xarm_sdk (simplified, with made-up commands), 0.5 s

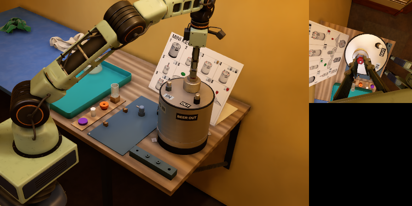R 615 -200 1104, 0 0 -100, -86 -50 0, 21. Base. Camera -428 -764 1813, 65 46 -60, 60 -80 5
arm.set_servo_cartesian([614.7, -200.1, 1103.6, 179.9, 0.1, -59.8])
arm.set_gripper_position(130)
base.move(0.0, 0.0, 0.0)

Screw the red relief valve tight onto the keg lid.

arm.set_servo_cartesian([614.8, -199.9, 1103.5, 179.9, 0.1, -106.7])
arm.set_gripper_position(46)
base.move(0.0, -0.1, 0.0)
